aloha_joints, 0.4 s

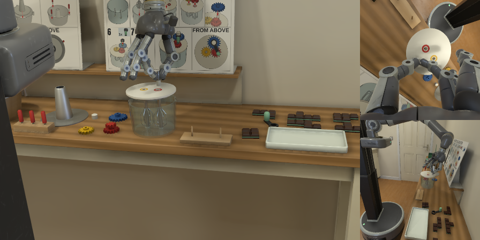R joints -11 69 -49 77 -115 -83 32, 606 -204 166, -29 -3 -96, -62 77 17, 0, tips 0 -14 174, 30 96 176, 0 9 177, -30 95 176. Torso joints 995. Camera -629 -432 523, 92 13 -38, 12 -99 -5
[-0.194, 1.206, -0.857, 1.344, -2.010, -1.443, 0.552, 0.00, 0.000, -0.014, 0.174, 0.030, 0.096, 0.176, 0.000, 0.009, 0.177, -0.030, 0.095, 0.176, 0.995]

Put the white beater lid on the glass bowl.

[-0.192, 1.226, -0.852, 1.342, -2.003, -1.420, 0.545, 0.00, 0.000, 0.012, 0.161, 0.030, 0.095, 0.176, 0.000, -0.030, 0.152, -0.030, 0.095, 0.176, 0.995]
